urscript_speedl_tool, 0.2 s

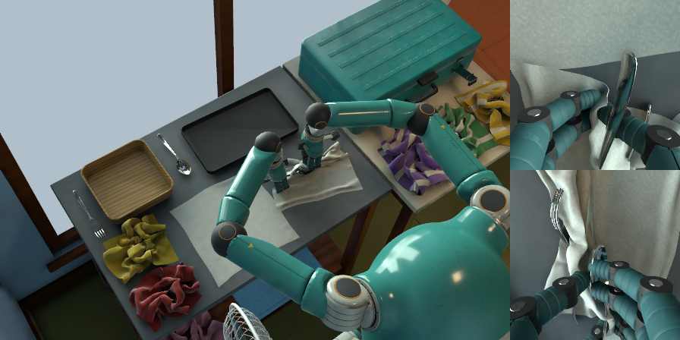R 196 1630 1026, -4 100 -4, 37 -2 -93, 0, tips 0 -13 145, 12 3 146, -12 2 146. L 111 1667 972, 19 98 3, -39 5 92, 0, tips 0 8 145, 12 -3 146, -12 -2 147. Base. Camera 2466, 2 85 52, 100 -2 0

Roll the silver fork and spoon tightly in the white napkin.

speedl(in_tool([0.026, -0.003, 0.000, 0.00, 0.00, 0.00]), a=5) # right
rq_move(255) # right
set_thumb([0.000, 0.000, 0.000]) # right
set_index([0.000, 0.000, 0.000]) # right
set_middle([0.000, 0.000, 0.000]) # right
speedl(in_tool([0.000, 0.000, 0.000, 0.00, 0.00, 0.00]), a=5) # left
rq_move(255) # left
set_thumb([0.000, 0.000, 0.000]) # left
set_index([0.000, 0.000, 0.000]) # left
set_middle([0.000, 0.000, 0.000]) # left
set_base([0.000, 0.000, 0.00])
